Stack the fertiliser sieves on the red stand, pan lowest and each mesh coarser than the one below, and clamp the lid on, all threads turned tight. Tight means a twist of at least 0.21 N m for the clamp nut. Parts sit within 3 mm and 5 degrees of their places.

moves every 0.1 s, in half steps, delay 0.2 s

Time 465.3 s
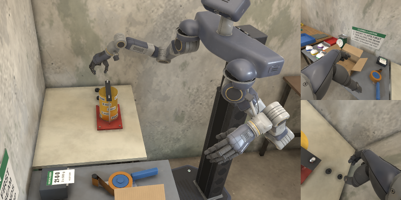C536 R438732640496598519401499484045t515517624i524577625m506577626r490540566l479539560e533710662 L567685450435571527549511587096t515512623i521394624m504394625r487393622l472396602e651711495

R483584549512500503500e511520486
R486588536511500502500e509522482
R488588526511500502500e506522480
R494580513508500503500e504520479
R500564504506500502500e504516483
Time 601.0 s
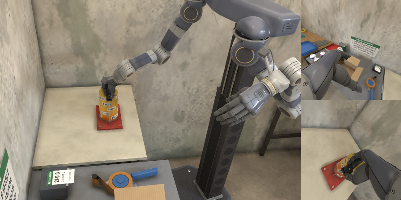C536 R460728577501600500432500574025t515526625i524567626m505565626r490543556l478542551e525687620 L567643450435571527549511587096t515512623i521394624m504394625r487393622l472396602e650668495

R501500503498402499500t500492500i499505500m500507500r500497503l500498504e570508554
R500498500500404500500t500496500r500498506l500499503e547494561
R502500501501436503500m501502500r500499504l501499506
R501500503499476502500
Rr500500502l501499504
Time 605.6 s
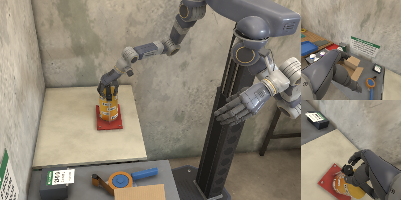C536 R460727577500600501408500460041t514518625i524574625m506574625r490540565l478539558e537682644 L567643450435571527549511587096t515512623i521394624m504394625r487393622l472396602e650668495

R500498500498432499500
R499498502498434499500
R499498502500434500500l501499500
R500498500500430500500
R501500498498422499500
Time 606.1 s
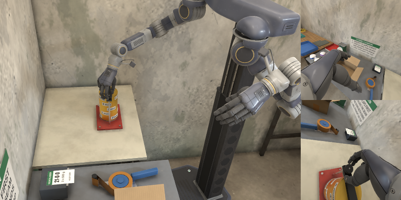C536 R459727577500600501457501410040t515519624i524574625m506574625r490540566l478540559e521664657 L567642450435571527549511587096t515512623i521394624m504394625r487393622l472396602e650668495

R502500497498422499500
R502498497497450501500
hold
hold
hold
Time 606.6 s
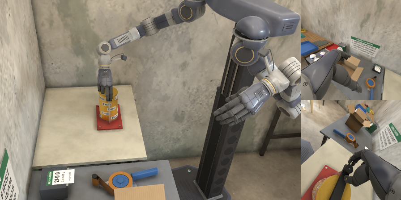C536 R459728577500600500519500402040t515519624i524574625m506574625r490540566l479539559e509661649 L567643450435571527549511587096t515512623i521394624m504394625r487393622l472396602e650668495

hold
hold
R500502500502500501500
hold
hold
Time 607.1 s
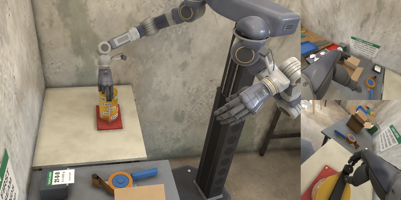C536 R459727577500600500520500402040t515519624i524574625m506574625r490540566l479539559e509661649 L567642450435571527549511587096t515512623i521394624m504394625r487393622l472396602e650668495

R503498502
hold
Rt500505500i500496500m500496500
Rt500512500i500488500m500488500
Rt500512500i500488500m500488500
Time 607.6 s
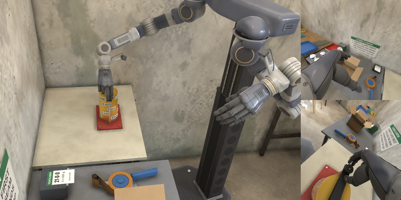C536 R459728577500600500520500402040t515519624i524574625m506574625r490540566l479539559e509661649 L567642450435571527549511587096t515512623i521394624m504394625r487393622l472396602e650668495

Rt500512500m500489500
Rt501508497i499496498m500497497
Rt502522492i498491496m500491495r500500497l500501498
Rt504534484i497484493m499485491l501500497
R502498501t504533485i497483494m499483492r500500497l501500497
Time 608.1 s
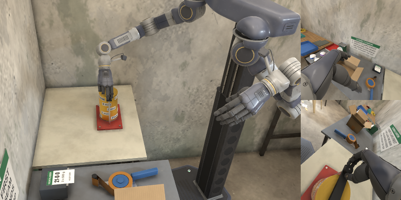C536 R459728577500600500520500402025t515526626i525566626m506566627r490540566l479539559e509661649 L567643450435571527549511587096t515512623i521394624m504394625r487393622l472396602e650668495

R503498499500504500500t504534486i497481494m499481492r500500497l501500498
R503498499500524500500r500500497l500500498e515502514
R502498501500544500500r500500497l500500498
R502498501500554500500t505534485m500484493r500500497l500500498
R502498501500556500500e536506525
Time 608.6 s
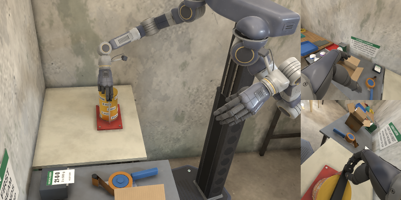C536 R459728577500600501512501401021t515529624i525565625m505565625r490540561l479539555e510661651 L567642450435571527549511587096t515512623i521394624m504394625r487393622l472396602e650668495

R502498501499554502500r500501498l500501498
R502498501499554502500
R502498501500556500500
R501498503500556500500t508534485r499501499l500501499
R501500503500556500500
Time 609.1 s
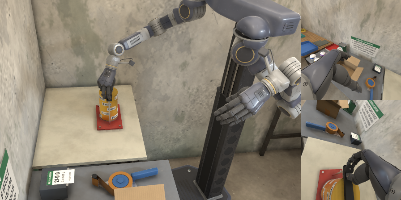C536 R460728577500600500461500408021t512529624i526565625m505565625r490541558l479540552e520664657 L567642450435571527549511587096t515512623i521394624m504394625r487393622l472396602e650668495

R499498502500552500500
R499498502500534500500t510534485i495482493r500501499l500501499
hold
hold
hold
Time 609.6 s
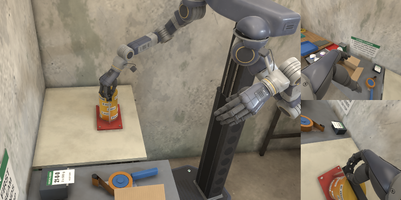C536 R460728577500600499424500434021t511529624i526564625m505565625r490542557l478541551e530673654 L567642450435571527549511587096t515512623i521394624m504394625r487393622l472396602e650668495

R498498503500518500500
R500498504500536500500t511535485i496481493m500483493r500501499e523532475
R500498504502542501500
R500498504503540499500
R500498504500524500500
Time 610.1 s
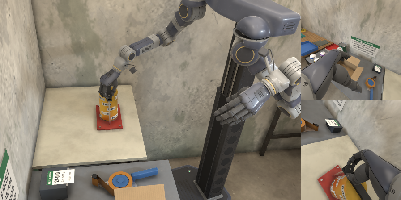C536 R460728577500600499416500445021t512529624i525565625m505565625r490542556l478542551e533677651 L567643450435571527549511587096t515512623i521394624m504394625r487393622l472396602e650668495

R500498504500508500500
hold
Rt512535485
R500498504500504500500
R500498504502520501500
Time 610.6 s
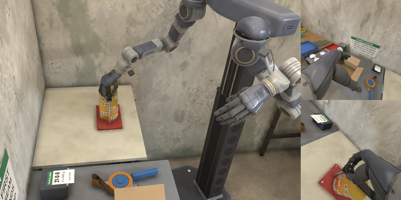C536 R460728577500600500408500462021t512529624i525565625m505565625r490543556l478542551e536681646 L567643450435571527549511587096t515512623i521394624m504394625r487393622l472396602e651668495

R501498503502536501500
R501498503500542500500
R501498503500540500500
R501498506500526500500
hold
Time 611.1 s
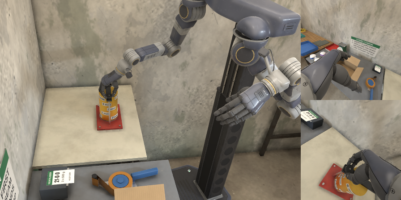C536 R460728577500600500402500483021t513529624i525565625m505565625r490543556l478542551e540686639 L567643450435571527549511587096t515512623i521394624m504394625r487393622l472396602e651668495

hold
hold
R501498506502520501500e494504487
R500498504500536500500
R501498506500542500500t512535484i496480492
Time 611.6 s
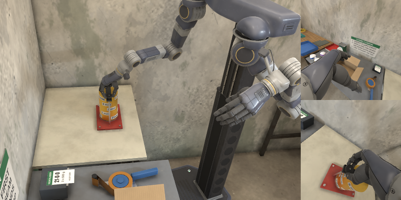C536 R460728577500600499400500495021t513529624i525565625m505565625r490543556l478542551e541688635 L567643450435571527549511587096t515512623i521394624m504394625r487393622l472396602e651668495

R501498506501540498500
R501498506501526498500
hold
R501498506502504501500
hold
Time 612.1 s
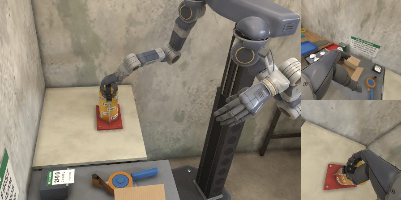C536 R460728577500600500403500525021t512529624i526564625m505565625r490543556l478542551e538690628 L567643449435571527549511587096t515512623i521394624m504394625r487393622l472396602e651668495

R501498506500502500500t514535484i494480492
hold
R501498506500506500500
R502498501500522500500m501486493
R503498499500538500500
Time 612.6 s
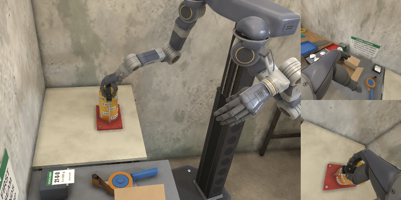C536 R460728577500600500403500526021t515528624i523565625m505562625r490543556l478542551e538690628 L567643450435571527549511587096t515512623i521394624m504394625r487393622l472396602e651668495

R501498498500528500500m500488494
hold
hold
hold
R503500499500508500500t515536484i498480493
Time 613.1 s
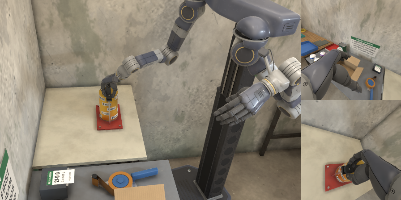C536 R460728577500600500410500543021t512528624i523565625m507563625r490543556l478542551e535690625 L567643450435571527549511587096t515512623i521394624m504394625r487393622l472396602e651668495

R503500499500514500500
R501500498498514499500
R501500498498514499500t516536483i496479492m499486494
hold
R501498498500504500500
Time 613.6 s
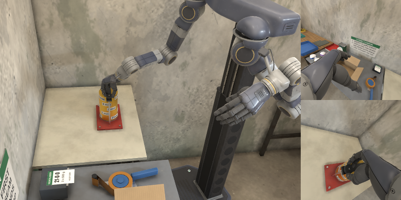C536 R460728577500600500414500551020t511529624i524565625m507563625r490543556l478542551e533689624 L567642450435571527549511587096t515512623i521394624m504394625r487393622l472396602e651668495

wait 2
Rt510519494i498489497m500493497
Rt500501500i500499500m500499500
Rt500499500i500501500m500501500
Rt501498500i500503500m500503500
Rt502497500i500504500m500504500
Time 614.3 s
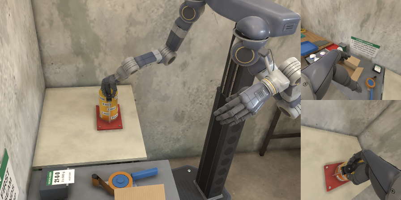C536 R460728577499600500415500553022t510528624i524566626m507564625r490543556l478542551e532689624 L567642450435571527549511587096t515512623i521394624m504394625r487393622l472396602e651668495

Rt503492500i500508500m500508500r500499502l500499501
Rt504484500i500515500m500515500r500498506l501497503
Rt503480500i500520500m500521500r500499504l500499504
Ri500514500m500515500r500497504l500499503
Rt501493500r500499505l501499505
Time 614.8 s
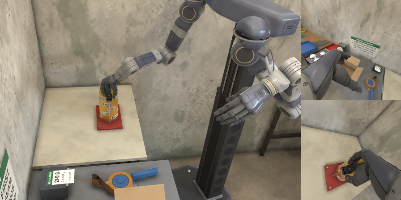C536 R460728577500600500415500553041t513519624i524575626m506574625r490542558l478541552e532689623 L567643450435571527549511587096t515512623i521394624m504394625r487393622l472396602e651668495

hold
Rr500501503l501500504
Rr500500502
Rr500500501
hold
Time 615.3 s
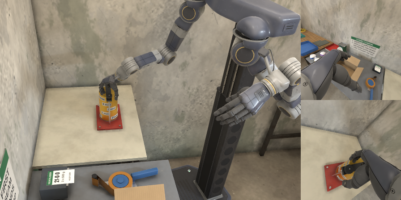C536 R460728577500600500415500553070t515504624i524589626m507589625r490540565l479539559e532689624 L567643450435571527549511587096t515512623i521394624m504394625r487393622l472396602e651668495

R501498503
R501488503501496503500
R503472502501490506500e502498511
R506458502504482509500
R511446502505476515500
R518444505505474515500
R527446506505474515500e550508515
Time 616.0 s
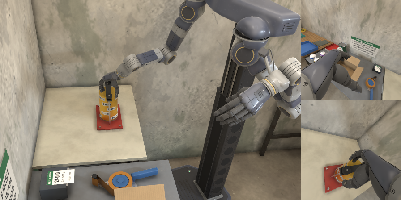C536 R460722577496600501411495546070t515504624i524589626m507589625r490540566l479539559e533689625 L567643450435571527549511587096t515512623i521394624m504394625r487393622l472396602e651668495

R534450505504474517500e543500532
R541456507504474517500e519482562
R546462510505476515500e500468581
R550466511504476512500
R546470510504478509500
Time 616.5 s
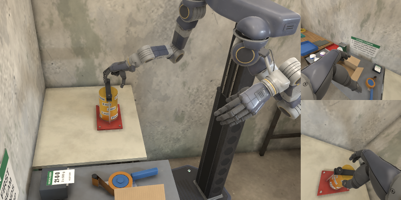C536 R467708578479598502405479522070t515504624i524589626m507589625r490540566l479539559e543689634 L567643450435571527549511587096t515512623i521394624m504394625r487393622l472396602e650668495

R535478508503482507500
R524486503501488506500e485472538
R512494500501496503500e485484519
hold
hold
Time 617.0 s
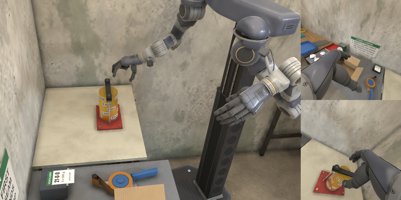C536 R477700580469595501405469504070t515504624i524589626m507589625r490540566l479539559e541679652 L567642450435571527549511587096t515512623i521394624m504394625r487393622l472396602e651668495

hold
hold
hold
hold
hold
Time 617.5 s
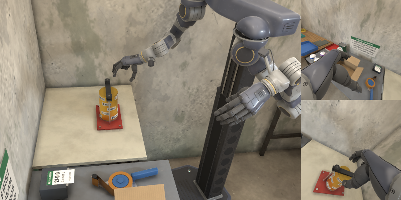C536 R477700580469595501405469504070t515504624i524589626m507589625r490540566l479539559e540678652 L567643450435571527549511587096t515512623i521394624m504394625r487393622l472396602e650668495

hold
hold
hold
hold
hold
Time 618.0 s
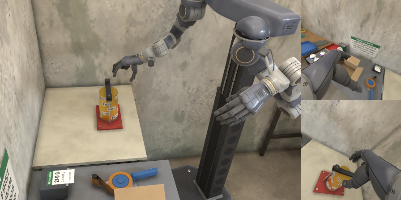C536 R477700580469595501405469504070t515504624i524589626m507589625r490540566l479539559e540678652 L567642450435571527549511587096t515512623i521394624m504394625r487393622l472396602e650668495

done
